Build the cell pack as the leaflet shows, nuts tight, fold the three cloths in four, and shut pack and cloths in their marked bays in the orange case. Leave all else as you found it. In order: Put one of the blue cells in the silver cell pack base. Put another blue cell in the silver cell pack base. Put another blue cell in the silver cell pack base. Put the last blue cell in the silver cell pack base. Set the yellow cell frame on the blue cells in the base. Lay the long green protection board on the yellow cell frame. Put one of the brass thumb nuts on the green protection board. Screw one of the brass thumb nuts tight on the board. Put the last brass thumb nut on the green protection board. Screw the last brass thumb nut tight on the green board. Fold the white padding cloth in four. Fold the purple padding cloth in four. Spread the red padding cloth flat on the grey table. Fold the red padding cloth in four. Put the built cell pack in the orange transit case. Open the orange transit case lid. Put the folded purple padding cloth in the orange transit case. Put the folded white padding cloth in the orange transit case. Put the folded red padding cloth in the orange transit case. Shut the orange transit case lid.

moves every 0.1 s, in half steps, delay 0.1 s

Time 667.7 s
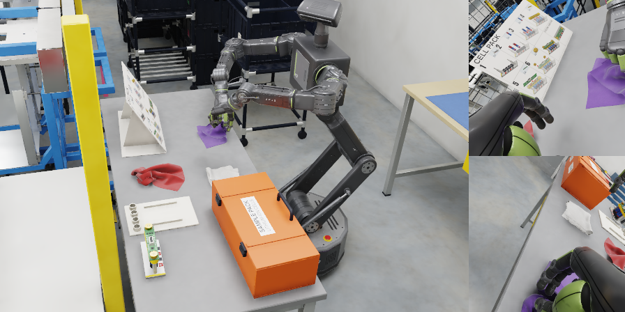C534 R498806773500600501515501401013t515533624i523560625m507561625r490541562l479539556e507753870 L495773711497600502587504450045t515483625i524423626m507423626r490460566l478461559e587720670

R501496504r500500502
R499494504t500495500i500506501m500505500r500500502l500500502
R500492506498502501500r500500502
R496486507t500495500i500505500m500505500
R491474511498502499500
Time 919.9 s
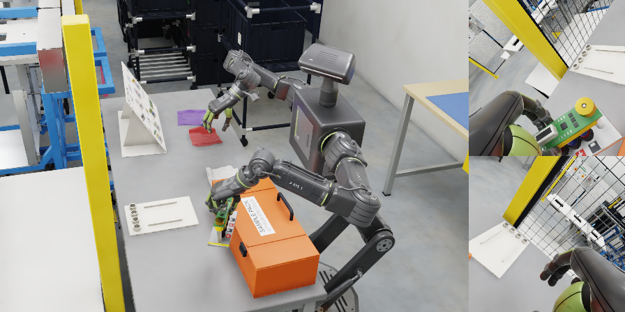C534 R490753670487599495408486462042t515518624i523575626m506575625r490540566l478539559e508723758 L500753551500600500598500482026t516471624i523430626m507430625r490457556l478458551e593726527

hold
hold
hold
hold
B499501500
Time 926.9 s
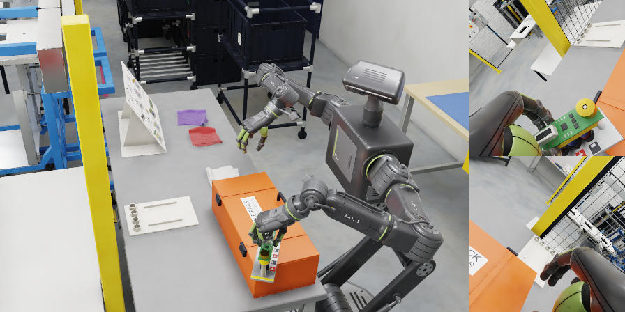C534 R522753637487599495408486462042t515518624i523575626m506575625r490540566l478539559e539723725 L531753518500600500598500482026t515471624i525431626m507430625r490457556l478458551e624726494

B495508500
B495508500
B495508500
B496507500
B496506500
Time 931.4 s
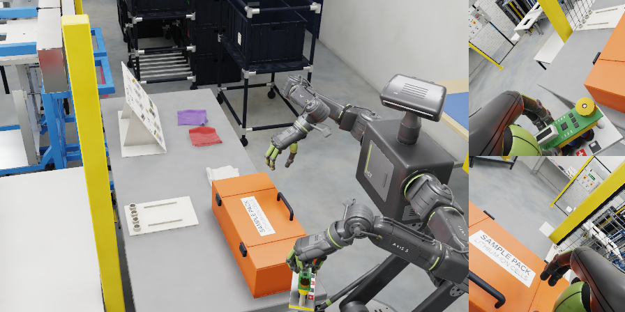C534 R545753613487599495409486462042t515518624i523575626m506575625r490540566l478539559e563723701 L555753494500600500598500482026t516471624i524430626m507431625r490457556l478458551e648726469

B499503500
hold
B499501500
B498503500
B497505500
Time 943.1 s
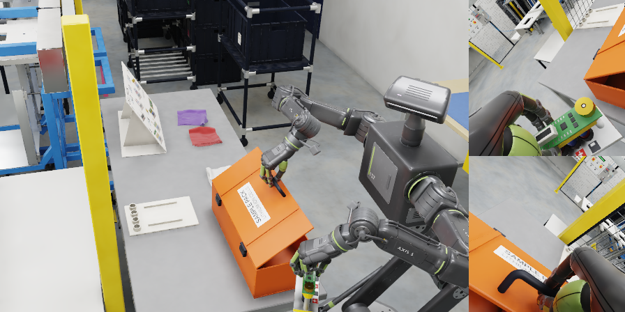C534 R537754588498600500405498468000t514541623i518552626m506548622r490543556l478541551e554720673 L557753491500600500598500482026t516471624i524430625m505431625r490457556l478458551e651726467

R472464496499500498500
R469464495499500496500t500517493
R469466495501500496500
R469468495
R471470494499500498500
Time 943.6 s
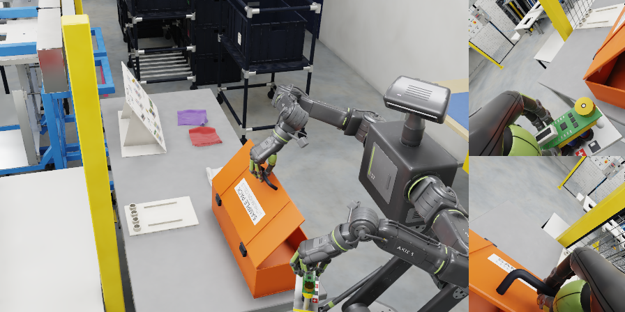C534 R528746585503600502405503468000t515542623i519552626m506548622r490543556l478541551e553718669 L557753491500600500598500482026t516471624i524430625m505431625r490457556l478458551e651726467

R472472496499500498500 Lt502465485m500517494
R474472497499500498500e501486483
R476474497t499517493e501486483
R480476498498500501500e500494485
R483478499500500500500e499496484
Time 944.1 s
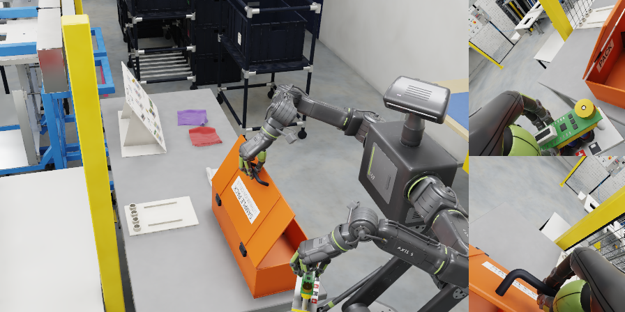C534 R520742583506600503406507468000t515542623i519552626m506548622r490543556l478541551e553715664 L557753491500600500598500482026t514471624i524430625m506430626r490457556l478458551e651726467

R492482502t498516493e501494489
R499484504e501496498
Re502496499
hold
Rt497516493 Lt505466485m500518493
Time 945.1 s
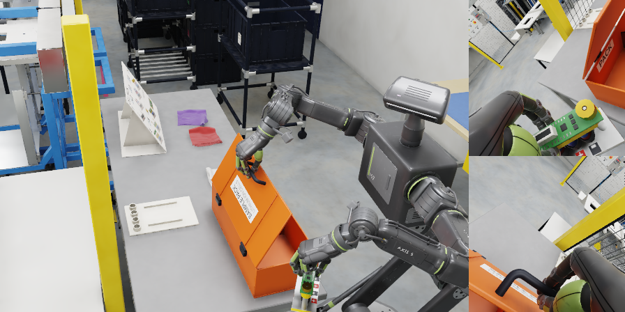C534 R518741582507600503406507468000t514541623i519552626m506548622r490543556l478541551e553714662 L557753491500600500598500482026t514471624i524431625m507430626r490457556l478458551e651727467

R482484497498500501500
R480484496 Lt506465484
R478484496498500501500
R475484495t495516493
R475486495500500500500
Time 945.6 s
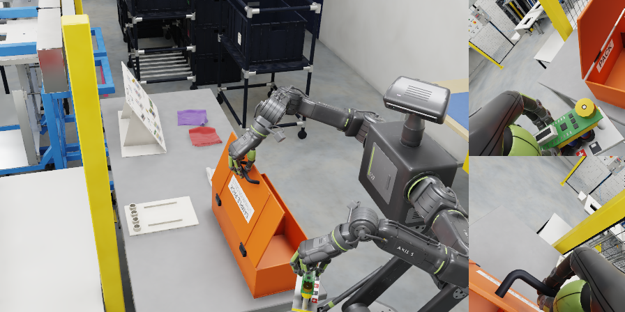C534 R512740580508600502406508468000t514541623i519552626m506548622r490543556l478541551e553714658 L557753491500600500598500482026t515471624i524430625m507430626r490457556l478458551e651727467

R474486495
R473486494500500500500
R473488494
R473490494498498499500
R475490495
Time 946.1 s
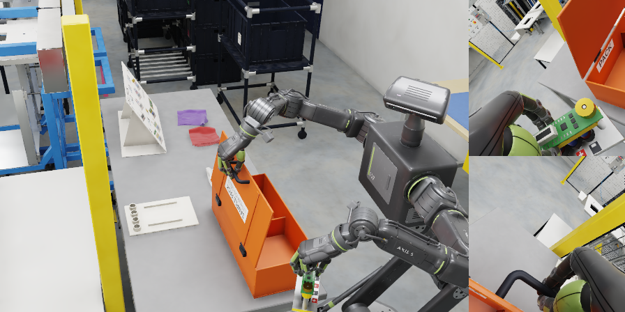C534 R504739577509600503406510468000t513541623i519552626m506548622r490543556l478541551e553714652 L557753491500600500598500482026t515471624i524430625m507430626r490457556l478458551e651727467

R478492496500500500500
R480492498
R483492499
R485492500
R492492502
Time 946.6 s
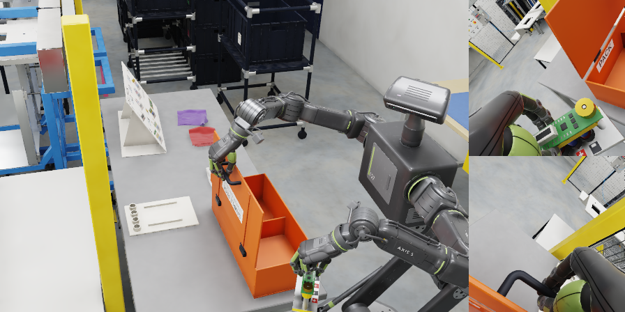C534 R498739575510599503406511468000t513540624i519552626m506548622r490543556l478541551e553714646 L557753491500600500598500482026t515471624i524430625m507430626r490457556l478458551e651727467

hold
Lt506465485m498518492
hold
hold
hold
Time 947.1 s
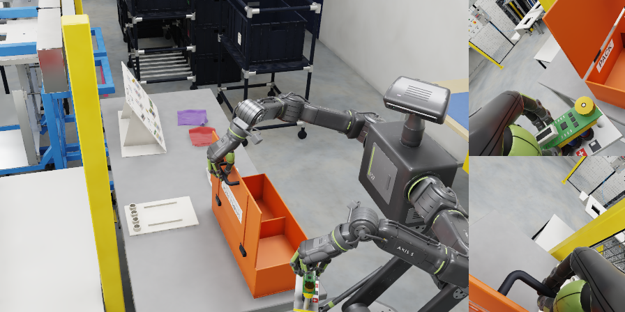C534 R497739575510599503406511468000t513540624i519552626m506548622r490543556l478541551e553714644 L557753491500600500598500482026t517471624i524430625m506431625r490457556l478458551e651727467

hold
hold
hold
hold
R501492504
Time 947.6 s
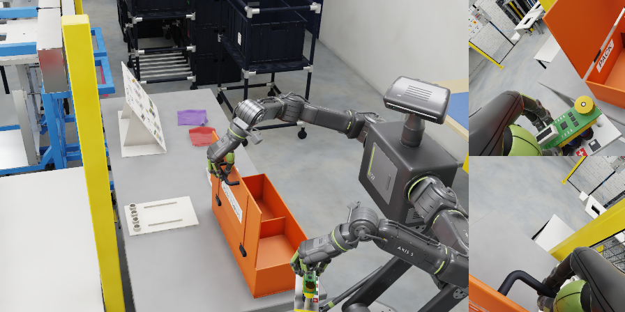C534 R497739575510599503406511468000t513540624i519552626m506548622r490543556l478541551e553714645 L557753491500600500598500482026t517471624i524430625m506431625r490457556l478458551e651727467

R497494503 Lt503465484
R494498502500500500500
R494498500
R494498500
R494498500
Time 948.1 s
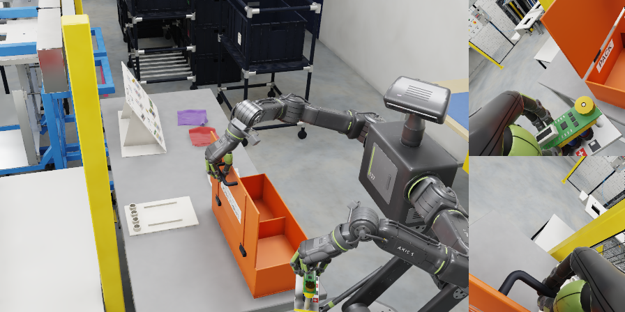C534 R496740574510599504406511468000t513540623i519552626m506548622r490543556l478541551e553714643 L557753491500600500598500482026t517471624i524430625m506431625r490457556l478458551e651727467

R506492505
R511492507 Lt502465484m500516493
hold
hold
hold
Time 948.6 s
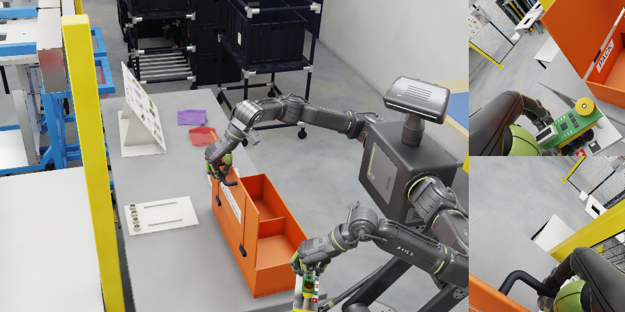C534 R496740574510599504406511468000t513540623i519552626m506548622r490543556l478541551e553714643 L557753491500600500598500482026t516471624i524430625m507430625r490457556l478458551e651727467

hold
R501496504
R496498501499500498500
R492500500
R492500500
R494500500500498500500
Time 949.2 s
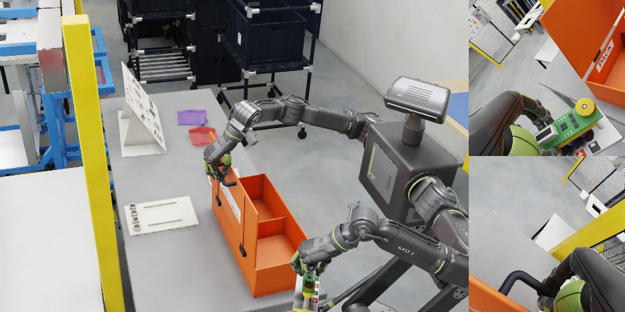C534 R495740574511599504406512469000t513540623i519551626m506548622r490543556l478541551e553715641 L557753491500600500598500482026t515471624i524430625m507430625r490457556l478458551e651727467

R494498500
R494498500
R494498500
R494498500
R494498500
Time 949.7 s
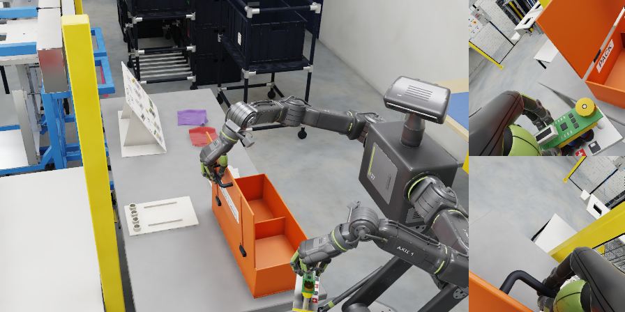C534 R492741573512599504406512468000t513540623i519551626m506548622r490543556l478541551e554715638 L557753491500600500598500482026t515471624i524430625m507430625r490457556l478458551e650727467

R503492503t496519492i500486494
R506494505
hold
Rt497519492i502484493
hold
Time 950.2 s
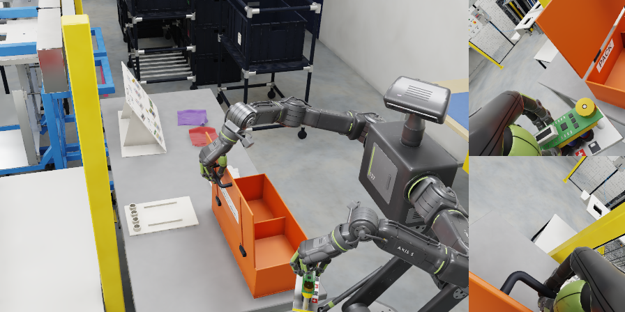C534 R492741572511599504406512468000t512540624i517550625m506548622r490543556l478541551e554715637 L557753491500600500598500482026t515471624i524430625m507430625r490457556l478458551e650727467

Ri501486494m500496498
Ri498492497
Ri498494498
R502494501
R498498501499498498500t497519492i497490496
R494500500
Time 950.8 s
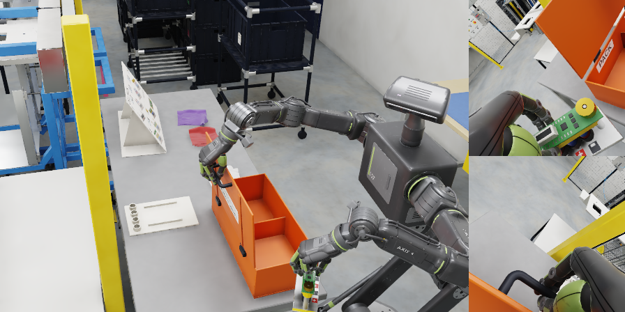C534 R492741573511599504406512469000t513539624i525551626m506548622r490543556l478541551e554715637 L557753491500600500598500482026t515471624i524430625m507430625r490457556l478458551e651727467

R491500498
R491500498
R489502499
R489502499
R491502498
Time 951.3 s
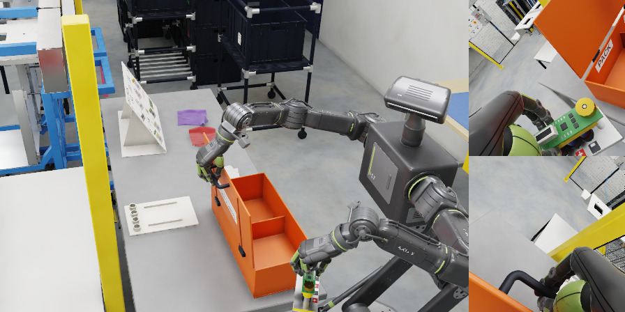C534 R489742572512599504406513468000t513540624i523549625m506548622r490543556l478541551e554715634 L557753491500600500598500482026t515471624i524430625m507430625r490457556l478458551e650727467

R494502500
R494504500
R491504498499500498500
R491504498t498519492i498491496
R491504498
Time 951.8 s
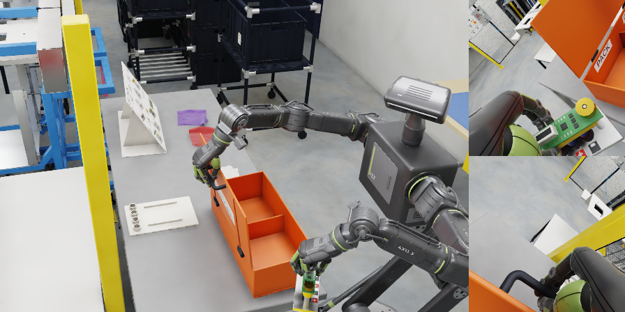C534 R487743571513599504406513468000t513540624i523549625m506548622r490543556l478541551e556715629 L557753491500600500598500482026t515471624i524430625m507430625r490457556l478458551e650727467

R491504498
R493504498t499519492i498494497
R496504499
R496504499i498494498
Re525498451
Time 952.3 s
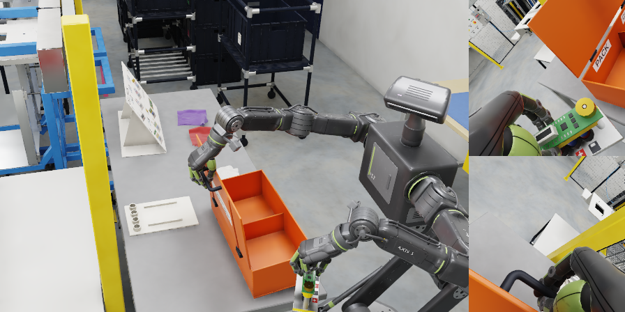C534 R484744570513599504406514468000t513540623i524547624m506548622r490543556l478541551e559714621 L557753491500600500598500482026t515471624i524430625m507430625r490457556l478458551e650727467

Re519500465
R505502503i496491496
Rt499519492
Rt500519492
hold
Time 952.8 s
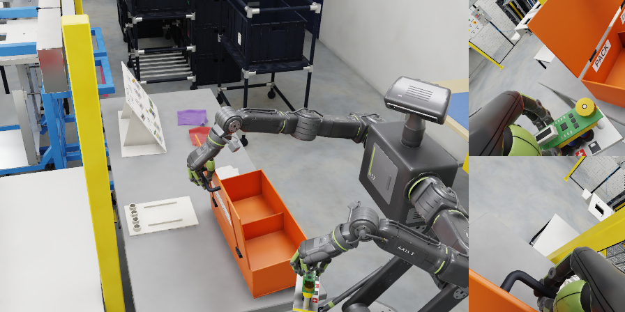C534 R483744570513599503406514468000t513540623i524548625m506548622r490543556l478541551e563713614 L557753491500600500598500482026t515471624i524430625m507430625r490457556l478458551e650727467

hold
hold
Re488506516
R506502505e479510534
R507500504e479508535
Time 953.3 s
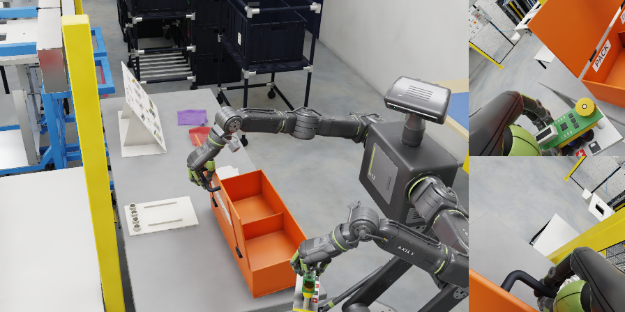C534 R484744570513599504406514468000t513540623i524547625m506548622r490543556l478541551e562714616 L557752491500600500598500482026t515471624i524430625m507430625r490457556l478458551e650727467

R510500505e484504530
R512500505502498499500t501519493e490504524
R514500506e494504521
R512500507500500500500e494504521
R512500505e494504516
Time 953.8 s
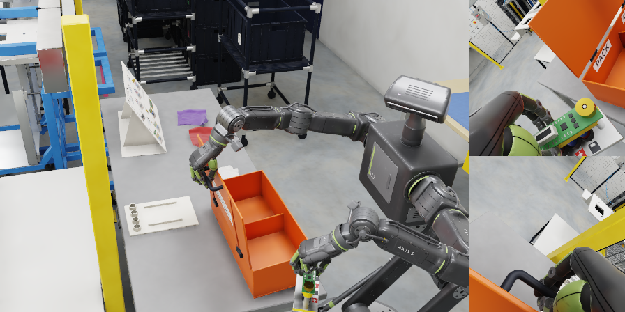C534 R485744571513599504406513468000t513540623i524547625m506548622r490543556l478541551e557715625 L557753491500600500598500482026t515471624i524430625m507430625r490457556l478458551e651726467

R512500505t501519492e496502514
R510500505e497502511
R510500505e498502509 Lt505465484m498517493
R512500505i497492497e498502509
R512498505e498502507
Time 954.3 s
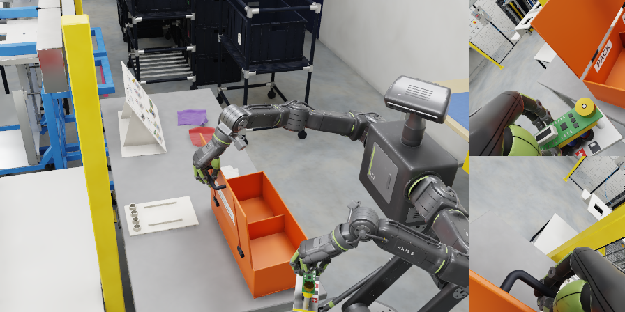C534 R488743571512599504406513468000t514540623i524548625m506548622r490543556l478541551e555715630 L557753491500600500598500482026t516471624i524430625m506431625r490457556l478458551e650726467

R510498505e498502507
R510500505i497490496e501502510
R510500505
R510498505t502520492
R510498505
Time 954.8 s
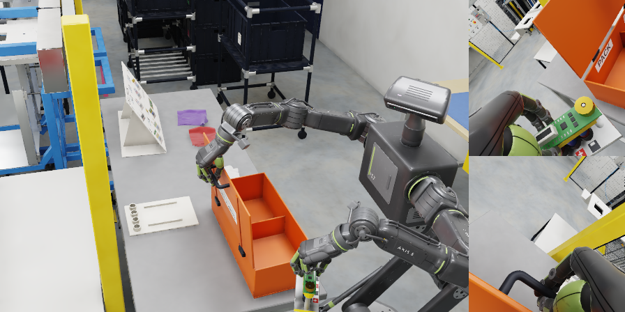C534 R490742572512599504406513468000t513540623i523548625m506548622r490543556l478541551e554715634 L557753491500600500598500482026t516471624i523430625m505431625r490457556l478458551e650727467

R510498505501500502500
R510498505 Lt503465485m500516494
R510498505
R507498504
R507498504
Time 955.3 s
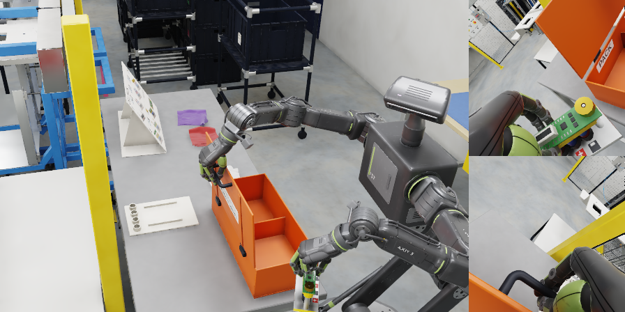C534 R492742573511599505406512469000t514540623i523548625m506548622r490543556l478541551e554714637 L557753491500600500598500482026t516471624i523430625m505431625r490457556l478458551e650727467

hold
hold
R506498505500498500500
hold
hold
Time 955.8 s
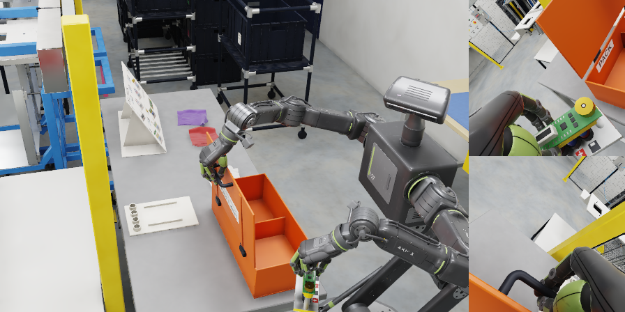C534 R492742573512599505406512468000t514540623i523548625m506548622r490543556l478541551e554714638 L557753491500600500598500482026t516471624i523430625m505431625r490457556l478458551e651727467

R503504503t502515495i498492497m499497499
R501504502t501505498i499497499m500499499
Rt500499500i500501500m500501500
R501504502
R501502502t500498500i500503500m500503500
R501498502t500501499i500502500m500501500
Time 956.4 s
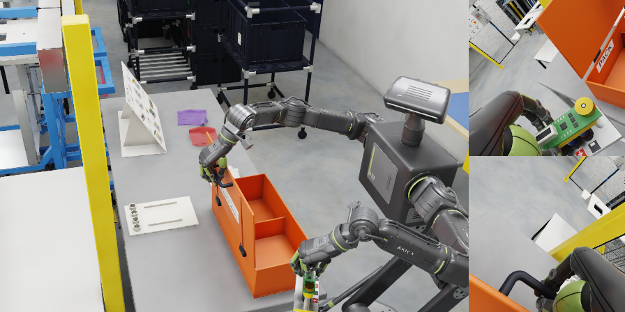C534 R492743573512599505406513468000t514537624i523548625m506549622r490543556l478541551e554715637 L557753491500600500598500482026t516471624i523430625m505431625r490457556l478458551e650727467

R499498504t500494500i500511501m501509501r500499501l500499501 Lt502465485
R499498504t501494500i501516500m501508502r500499502l501498502
Rt501487501i501519500m500513503r500498506l501498505
R501498502t501494500i501512499m500510502r500499504l500500504
Rt501496500i500504500r500497504l500500503
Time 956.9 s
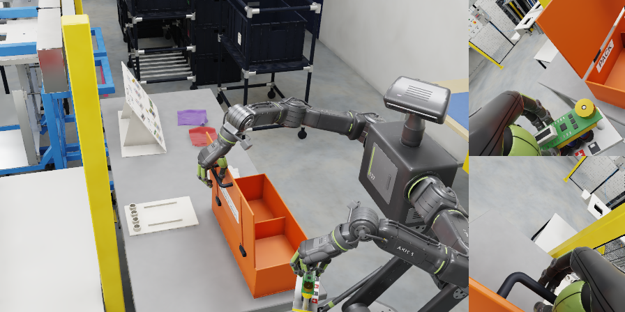C534 R491743573512599505406513468020t514528624i524565625m507561624r490541560l479539555e554715637 L557753491500600500598500482026t514471624i523430625m505430625r490457556l478458551e650727467

R503496503r500498503l500500502
Rr500499503
Rr500500502l500500502
Rt500500501r500500502
Rr500500502l500500502
Rr500501501
Rt500501500r500501501l501500501
R503496503
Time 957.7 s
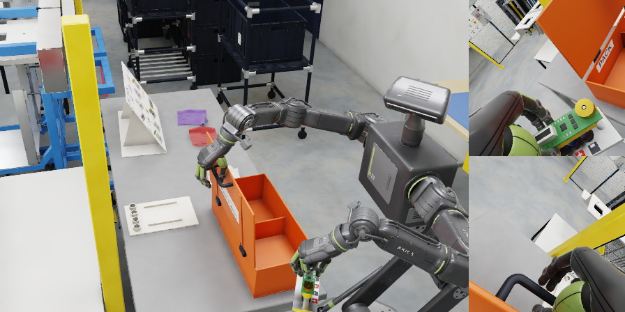C534 R491743572512599505406513468024t515526625i524566625m507566625r490540565l478539559e554715636 L557753491500600500598500482026t514471624i523430625m505430625r490457556l478458551e651727467

R503486503 L500494506
R506470505 L502494512500498500500
R507450504499500502500 L499494519500496500500
R507436504497502505500 L499494525500494500500t505465485i498518495m500518493
R508430506497500505500 L497496532500492500500
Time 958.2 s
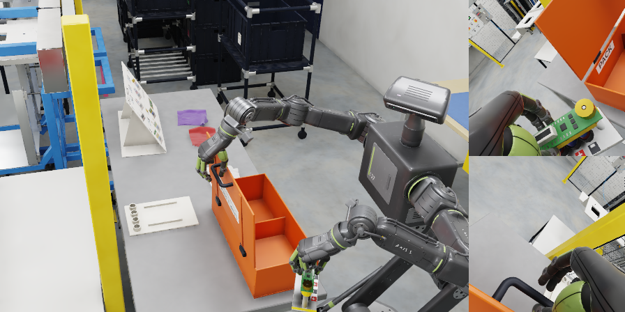C534 R491735572510599504406511468024t515527625i524566625m507566625r490540566l479539560e555712635 L557753494500600500599500484026t514471624i523430625m505430625r490457556l478458551e650726467

R514436510498498507500 L495498537500490500500
R528452523496496507500 L493498540500492500500
R542470535496494507500e489490574 L494496542500492500500
R551484545498490507500e491496586 L494496544498490501500
R557490552497488505500i500501500m500501500 L496496541499490502500
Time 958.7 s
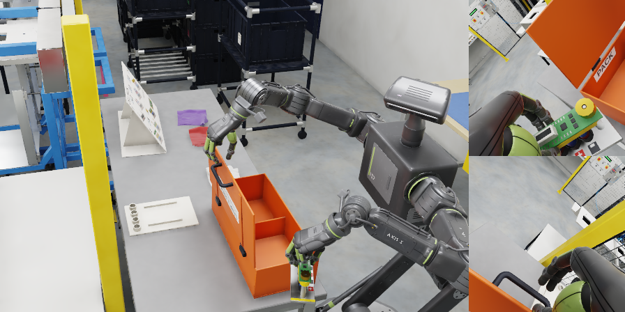C534 R498722577504600502407504464024t515527625i524566625m507566625r490540566l479539560e556706642 L555754503501600500600499493026t515471624i523430626m505430625r490457556l478458551e645724467

R552496555497488503500 L495498539501490502500
R542502556499486502500t500499500i500502500m500502500 L495496537500490500500
R531508562500482500500 L495498537500490500500
R521512569499478498500t500497500i500502500m500502500 L493498540500490500500
R518514572499478498500 L494498542500492500500e470480511
